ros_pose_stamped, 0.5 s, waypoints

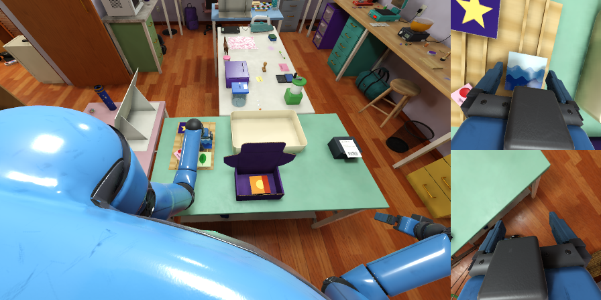R 488 -460 174, 42 0 -91, 0 -100 0, 94. L 571 436 59, 40 16 -90, 46 -88 4, 93. Base. Head 28 56. Camera 93 33 838, 49 26 -83, 47 -88 0
right_pose: {position: {x: 0.4885, y: -0.4596, z: 0.1740}, orientation: {x: 0.976, y: -0.001, z: 0.217, w: 0.001}}
right_gripper: {position: 0.0940}
left_pose: {position: {x: 0.5712, y: 0.4362, z: 0.0591}, orientation: {x: -0.946, y: -0.238, z: -0.218, w: 0.032}}
left_gripper: {position: 0.0930}
base: {forward: 0.0000, left: 0.0000, turn_left: 0.000}
head: {pan: 0.486, tilt: 0.980}

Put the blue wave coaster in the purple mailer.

right_pose: {position: {x: 0.4882, y: -0.4596, z: 0.1741}, orientation: {x: 0.976, y: -0.001, z: 0.217, w: 0.001}}
left_pose: {position: {x: 0.5729, y: 0.4352, z: 0.0332}, orientation: {x: -0.947, y: -0.238, z: -0.214, w: 0.032}}
base: {forward: 0.0000, left: -0.0002, turn_left: 0.000}
head: {pan: 0.483, tilt: 0.980}
